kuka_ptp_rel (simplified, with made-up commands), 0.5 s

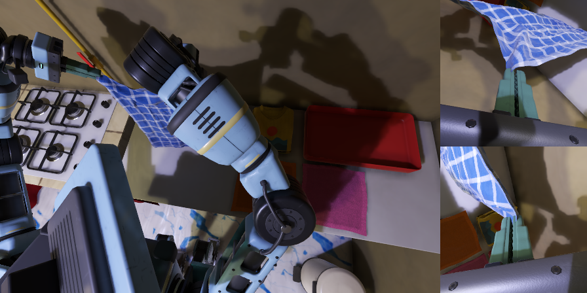R joints 156 27 -86 76 95 -99 -40, 583 -166 494, 50 0 -87, 87 0 50, 2. L joints 134 29 -56 66 112 -91 -115, 588 117 499, 18 -72 -67, -17 65 -74, 2. Torso joints 382. Base. Camera 279 -318 898, 33 16 -93, 16 -98 -11

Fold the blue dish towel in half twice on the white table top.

R: PTP_REL {A1 -0.18, A2 -0.22, A3 -0.10, A4 -0.47, A5 -0.10, A6 0.12, A7 -0.28}
R: GRIP(3.0)
L: PTP_REL {A1 -0.05, A2 -0.22, A3 -0.08, A4 -0.59, A5 -0.06, A6 -0.06, A7 -0.39}
L: GRIP(2.8)
SET_base({forward 37.1, left -1.0, turn_left 0.00})
